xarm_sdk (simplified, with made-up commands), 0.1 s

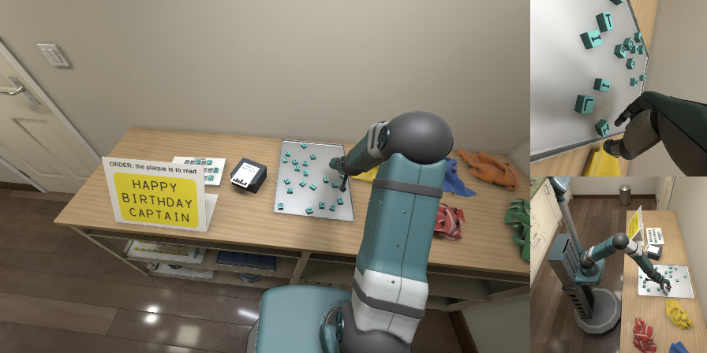R 662 -93 44, 31 -59 -75, 73 65 -21, 18, tips 15 24 124, 15 70 125, 6 44 74. Base. Camera 16 182 747, 63 7 -77, 12 -99 0
arm.set_servo_cartesian([661.6, -93.1, 43.6, -164.5, 39.0, 141.5])
arm.set_gripper_position(156)
arm.move_thumb(15.1, 24.1, 124.5)
arm.move_index(15.1, 69.7, 125.3)
arm.move_middle(6.4, 43.6, 73.7)
base.move(0.0, 0.0, 0.0)

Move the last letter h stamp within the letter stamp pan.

arm.set_servo_cartesian([663.1, -92.9, 38.5, -164.5, 39.1, 141.4])
arm.move_thumb(15.5, 23.6, 124.4)
arm.move_index(14.9, 69.5, 125.3)
arm.move_middle(6.4, 43.9, 73.1)
